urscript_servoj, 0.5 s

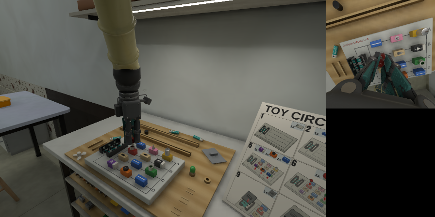R joints 142 28 0 104 -36 -40 -111, 711 -426 902, 0 -1 -100, -85 -52 0, 14. Torso joints 595. Camera 197 -602 1213, 93 12 -35, 13 -99 1
servoj([2.4793, 0.4837, 0.0009, 1.8221, -0.6233, -0.6934, -1.9309])
rq_move(223)
set_torso([0.595])

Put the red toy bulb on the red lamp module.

servoj([2.4678, 0.4829, 0.0008, 1.8224, -0.6257, -0.6816, -1.9277])
rq_move(227)
